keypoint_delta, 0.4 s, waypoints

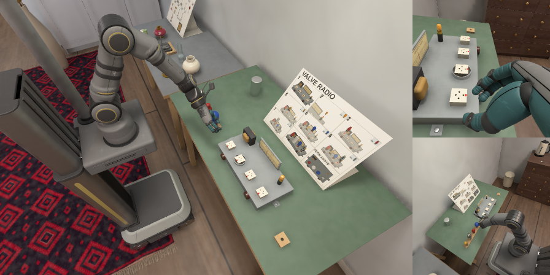R 15 703 580, 57 82 7, 2 7 -100, 26, tips 12 20 104, 20 59 105, 6 59 105. Base. Camera 835, -4 81 59, 100 5 0

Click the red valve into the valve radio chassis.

R501500500500502496500501505t499500499i500500500m500500500 B487543499
